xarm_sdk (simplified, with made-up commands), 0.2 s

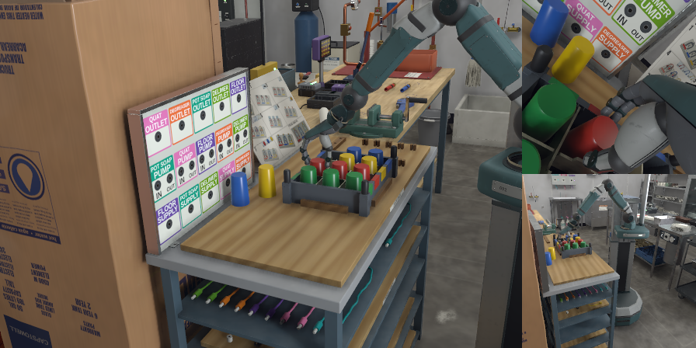R 196 -572 113, 0 0 -100, 21 -98 0, 50, tips 15 14 125, 24 78 125, 7 79 126. Base. Camera 1341 450 689, -62 -69 -37, -73 68 -5
arm.set_servo_cartesian([195.5, -571.8, 112.5, -179.9, 0.0, 11.9])
arm.set_gripper_position(441)
arm.move_thumb(15.0, 13.5, 124.6)
arm.move_index(23.9, 78.1, 125.4)
arm.move_middle(6.6, 78.6, 125.7)
base.move(0.0, 0.0, 0.0)

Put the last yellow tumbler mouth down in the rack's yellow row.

arm.set_servo_cartesian([195.5, -571.8, 112.6, -179.9, 0.0, 11.9])
arm.set_gripper_position(470)
arm.move_thumb(15.1, 12.5, 124.7)
arm.move_index(23.9, 80.5, 125.4)
arm.move_middle(6.6, 80.9, 125.6)
base.move(0.1, 0.0, 0.0)
